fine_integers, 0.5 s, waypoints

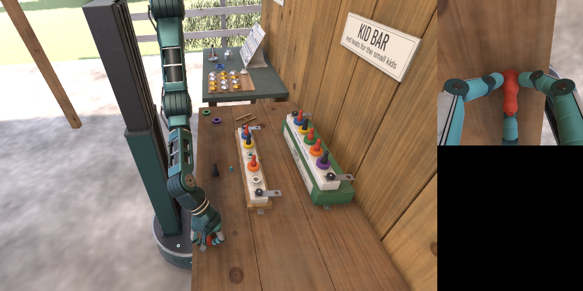R 131 -512 24, 0 0 -100, -79 62 0, 23, tips 0 -19 152, 18 10 152, -18 10 152. Base. Camera 155 -908 747, 5 77 -64, 99 -11 -5
13093,-51236,2401,-13743,28235,37,2336,0,-1910,15230,1782,1029,15229,-1754,1013,15248,0,0,0

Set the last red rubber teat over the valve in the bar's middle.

13094,-51294,2925,-13646,28284,32,396,0,-1140,14995,930,541,14888,-835,494,14874,2,0,-2
